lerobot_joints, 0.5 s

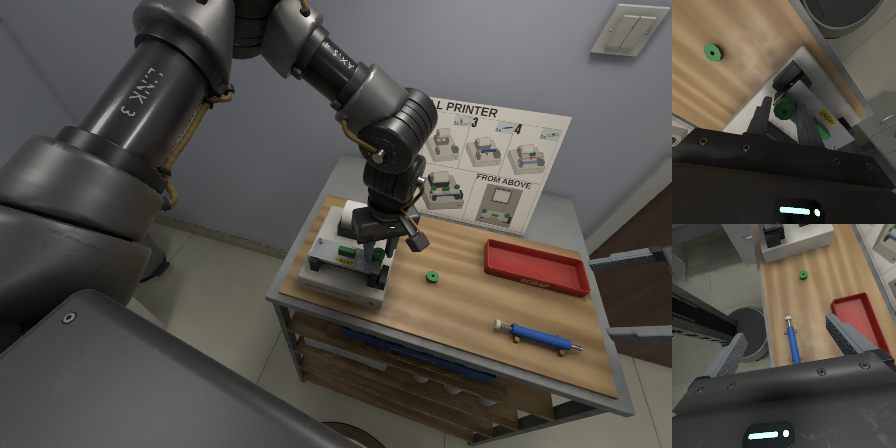R joints 102 59 -104 106 -49 37 -127, 489 -247 203, -8 70 -71, 99 12 0, 110. L joints 115 9 -127 111 -52 12 -133, 472 107 123, 0 0 -100, -64 77 0, 34. Torso joints 733. Base. Camera 121 34 606, 60 29 -75, 44 -90 0
{"right_j1.pos": 101.7, "right_j2.pos": 58.5, "right_j3.pos": -104.5, "right_j4.pos": 105.8, "right_j5.pos": -49.4, "right_j6.pos": 36.7, "right_j7.pos": -126.8, "right_grip.pos": 100, "left_j1.pos": 115.2, "left_j2.pos": 9.3, "left_j3.pos": -127.1, "left_j4.pos": 111.2, "left_j5.pos": -51.5, "left_j6.pos": 12.4, "left_j7.pos": -132.6, "left_grip.pos": 31, "t1.pos": 732.7, "forward.pos": 0.0, "left.pos": 0.0, "turn_left.pos": 0.0}

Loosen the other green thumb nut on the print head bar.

{"right_j1.pos": 101.7, "right_j2.pos": 58.5, "right_j3.pos": -104.5, "right_j4.pos": 105.7, "right_j5.pos": -49.4, "right_j6.pos": 36.7, "right_j7.pos": -126.9, "right_grip.pos": 100, "left_j1.pos": 115.2, "left_j2.pos": 9.2, "left_j3.pos": -127.1, "left_j4.pos": 111.1, "left_j5.pos": -51.5, "left_j6.pos": 12.4, "left_j7.pos": -132.7, "left_grip.pos": 13, "t1.pos": 732.7, "forward.pos": 0.0, "left.pos": 0.0, "turn_left.pos": 0.0}
